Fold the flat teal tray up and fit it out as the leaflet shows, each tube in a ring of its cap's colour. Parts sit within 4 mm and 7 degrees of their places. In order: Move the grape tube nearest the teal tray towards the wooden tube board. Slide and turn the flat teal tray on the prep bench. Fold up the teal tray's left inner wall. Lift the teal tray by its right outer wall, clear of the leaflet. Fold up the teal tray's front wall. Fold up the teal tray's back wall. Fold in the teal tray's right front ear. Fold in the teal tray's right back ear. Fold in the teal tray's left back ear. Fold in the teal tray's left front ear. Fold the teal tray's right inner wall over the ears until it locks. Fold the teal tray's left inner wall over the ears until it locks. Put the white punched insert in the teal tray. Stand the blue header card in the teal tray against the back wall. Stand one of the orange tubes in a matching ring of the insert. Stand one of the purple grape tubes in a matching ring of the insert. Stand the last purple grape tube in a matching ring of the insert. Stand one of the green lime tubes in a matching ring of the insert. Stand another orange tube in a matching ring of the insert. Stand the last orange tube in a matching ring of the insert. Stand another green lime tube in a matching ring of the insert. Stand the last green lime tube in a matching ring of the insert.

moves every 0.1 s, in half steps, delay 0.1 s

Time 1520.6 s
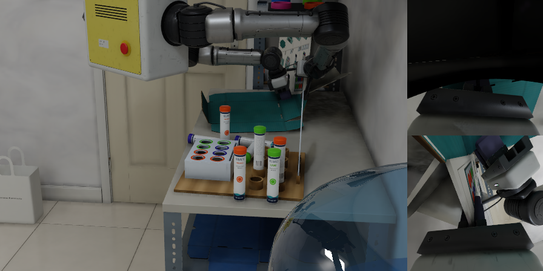C520 R590624761485536592402486489003e589563651 L580654769538592504484511402003e482608781

hold
hold
hold
hold
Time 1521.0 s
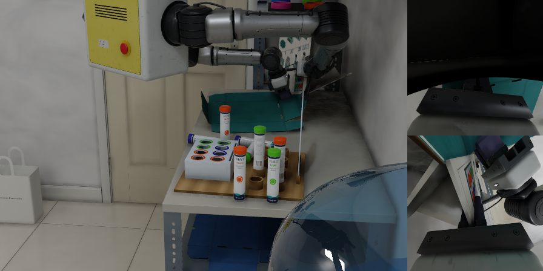C520 R590625762485536592402486489003e589563651 L580654769538592504484511402003e482608781

hold
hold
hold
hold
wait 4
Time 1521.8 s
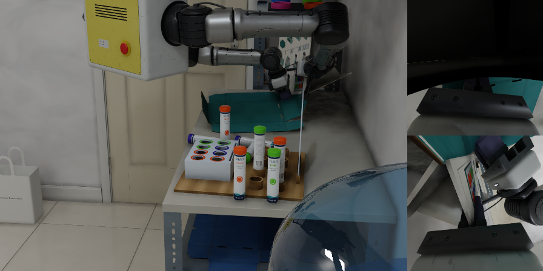C520 R590624762484536592402486489003e589563651 L580654769538592504484511402003e482608781

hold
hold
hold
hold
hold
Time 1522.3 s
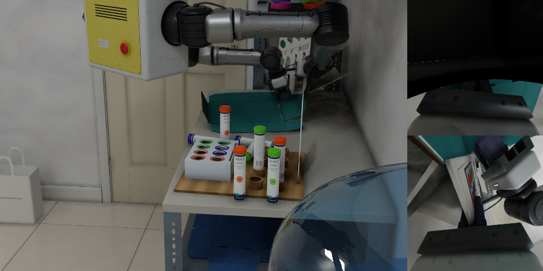C520 R590624762485536592401487489003e589564651 L580654769538592504483511402003e482608781

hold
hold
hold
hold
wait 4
